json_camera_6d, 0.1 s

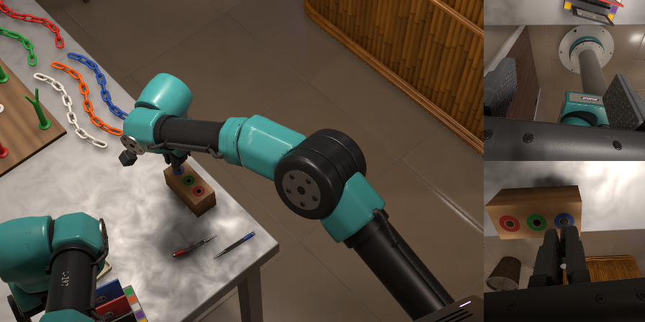R -133 -8 1630, 4 54 84, -74 -55 39, 8. L -288 224 1263, 4 54 84, 87 -44 24, 94. Camera 1460, -4 -54 -84
{"right": {"position": [-0.133, -0.008, 1.630], "rotation": [-0.668, 0.641, -0.378, -0.743, -0.546, 0.386], "gripper": 0.008}, "left": {"position": [-0.288, 0.224, 1.263], "rotation": [-0.496, -0.716, 0.491, 0.867, -0.437, 0.237], "gripper": 0.094}}

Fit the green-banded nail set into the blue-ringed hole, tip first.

{"right": {"position": [-0.133, -0.008, 1.630], "rotation": [-0.667, 0.642, -0.378, -0.744, -0.546, 0.386], "gripper": 0.000}, "left": {"position": [-0.288, 0.224, 1.263], "rotation": [-0.496, -0.716, 0.491, 0.867, -0.437, 0.237], "gripper": 0.094}}
